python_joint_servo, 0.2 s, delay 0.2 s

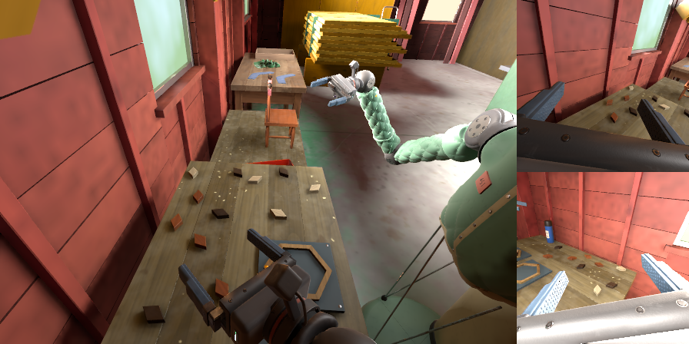R joints 16 47 16 134 -95 58 -25, 634 -336 343, 71 70 -11, 69 -65 33, 110. L joints 4 69 16 126 -99 34 -5, 701 446 336, 85 -51 -11, -52 -85 -12, 110. Torso joints 616. Base. Camera 590 650 657, 23 -77 -59, -95 -30 3
right.servo_j([0.284, 0.820, 0.287, 2.338, -1.663, 1.020, -0.434])
right.gripper.move(0.110)
left.servo_j([0.074, 1.205, 0.273, 2.196, -1.722, 0.595, -0.095])
left.gripper.move(0.110)
torso.move(0.616)
base.move(0.000, 0.000, 0.000)

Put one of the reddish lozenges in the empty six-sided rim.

right.servo_j([0.282, 0.819, 0.290, 2.335, -1.659, 1.020, -0.438])
left.servo_j([0.077, 1.206, 0.269, 2.196, -1.725, 0.595, -0.093])
base.move(-0.026, -0.074, 0.166)
